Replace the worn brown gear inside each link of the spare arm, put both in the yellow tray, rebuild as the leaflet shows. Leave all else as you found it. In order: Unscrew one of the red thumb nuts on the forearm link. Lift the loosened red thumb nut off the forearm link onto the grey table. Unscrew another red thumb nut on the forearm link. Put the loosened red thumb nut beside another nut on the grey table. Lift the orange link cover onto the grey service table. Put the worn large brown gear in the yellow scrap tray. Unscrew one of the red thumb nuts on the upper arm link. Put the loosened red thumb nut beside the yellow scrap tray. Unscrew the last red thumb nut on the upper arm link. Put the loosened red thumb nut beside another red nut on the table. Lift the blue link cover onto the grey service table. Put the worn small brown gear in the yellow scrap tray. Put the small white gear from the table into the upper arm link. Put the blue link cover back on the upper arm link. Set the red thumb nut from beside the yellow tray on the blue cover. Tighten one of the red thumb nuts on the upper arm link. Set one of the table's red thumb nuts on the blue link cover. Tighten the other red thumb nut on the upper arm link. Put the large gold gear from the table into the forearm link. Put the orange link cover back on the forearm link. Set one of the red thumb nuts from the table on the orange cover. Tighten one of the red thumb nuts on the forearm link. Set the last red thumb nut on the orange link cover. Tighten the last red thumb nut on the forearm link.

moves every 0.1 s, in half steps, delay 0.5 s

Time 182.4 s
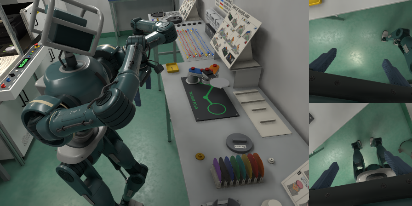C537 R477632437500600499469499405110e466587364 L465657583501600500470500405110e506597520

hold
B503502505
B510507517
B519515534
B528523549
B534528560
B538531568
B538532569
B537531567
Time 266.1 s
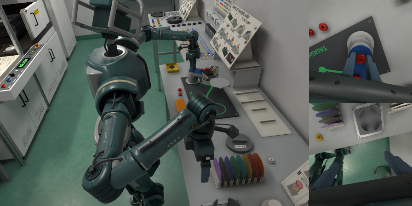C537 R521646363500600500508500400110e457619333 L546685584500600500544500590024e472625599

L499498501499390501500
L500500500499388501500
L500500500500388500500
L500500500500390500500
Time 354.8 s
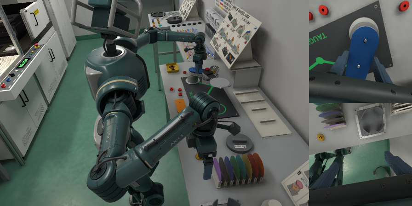C537 R523646365500600500511500401110e460619334 L555686579500600500549500587055e481627594

L500504500500500500513
hold
hold
hold
L500498500
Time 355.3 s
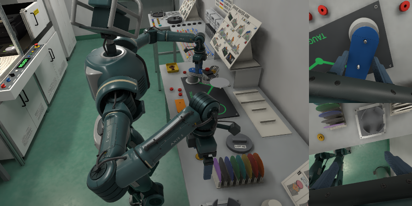C537 R523646365500600500511500401110e460619334 L555687579500600500548500587055e481627594

L500484500
L500466503500496500500
L494448514500472500500
L485440530500444500500
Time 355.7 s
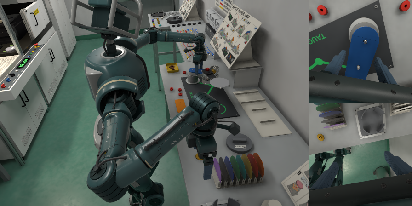C537 R523646365500600500511500401110e460619334 L555687579500600500549500587068e481627594

L469454557500422500500
L458482579500412500500
L451508592499410501500
L450524597499410501468e448494519
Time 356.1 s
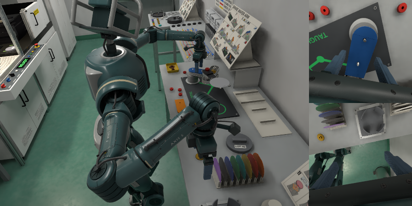C537 R523646365500600500511500401110e460619334 L555684579500600500547500588068e481626594

L453538591500410500500
L455550585501410501500
L464570568501408501500
L475580545500414500500
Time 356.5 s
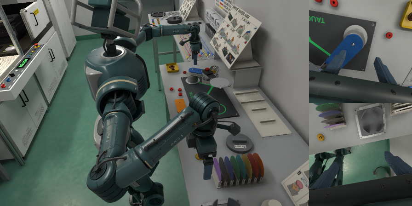C537 R523646365500600500511500401110e460619334 L548675593500600500489500599068e474623598

L485568524500434500500
L496546510500458500500
L501522501500480500500
L500508500
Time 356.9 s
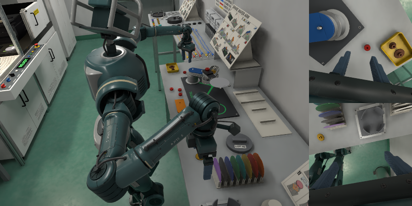C537 R523646365500600500511500401110e460619334 L538684612500600500430500571043e464623601

hold
hold
hold
hold
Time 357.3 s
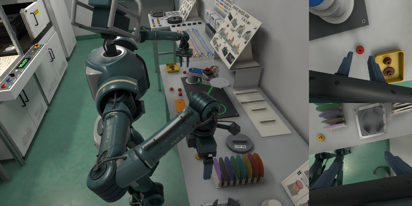C537 R523646365500600500511500401110e460619334 L535697616500600499407500535036e463626601

hold
L501498499
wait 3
L500522500500500500497
L501542501
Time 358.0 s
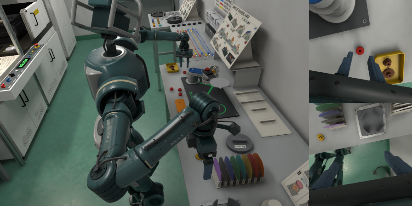C537 R523646365500600500511500401110e460619334 L535697616500600499406500535036e463627601

L500556500501500501500
L500554500
L500536500
L500516500501500499477
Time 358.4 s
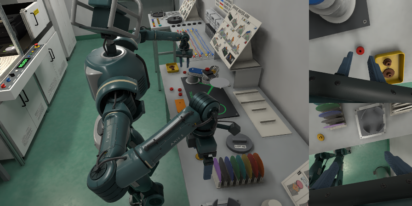C537 R523646365500600500511500401110e460619334 L536697616500600499406500535036e463627601

L500506500
L500502500500500500500
hold
L500498500
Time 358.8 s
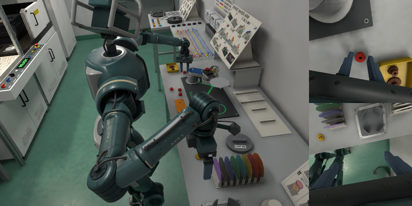C537 R523646365500600500511500401110e460619334 L536708616499600500406499535033e466630600

L500486500
L501466499500496500500
L504436490500472500500
L508412477500446500500
L514402460500428500500
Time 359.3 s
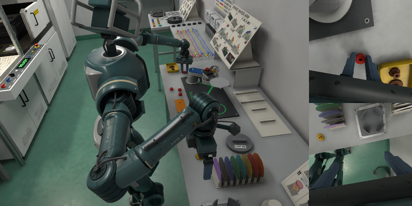C537 R523646365500600500511500401110e460619334 L536709616500600500406500534023e466631599

L519408443499420501500
L525418429499416501500e513476498
L528434418499416501500e525482494
L532452408499414501500
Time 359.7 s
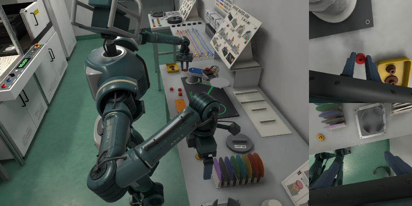C537 R523646365500600500511500401110e460619334 L536702615500600500404500527023e465628600

L532472408499420501500
L525488429499440501500
L517496452499460499500
L508500477499480499500
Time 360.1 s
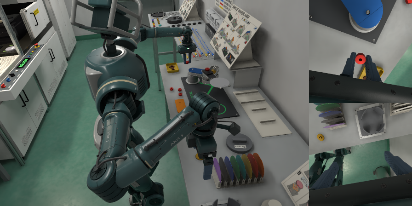C537 R523647365500600500511500401110e460619334 L540683604500600501404500471023e465624600

hold
hold
hold
hold
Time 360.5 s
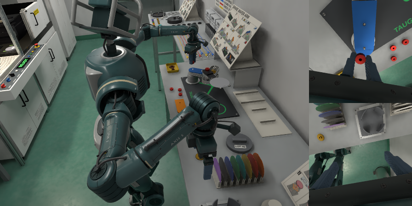C537 R523646365500600500511500401110e460619334 L546675586499600501434500425023e472623598

hold
L499502501
hold
hold
hold
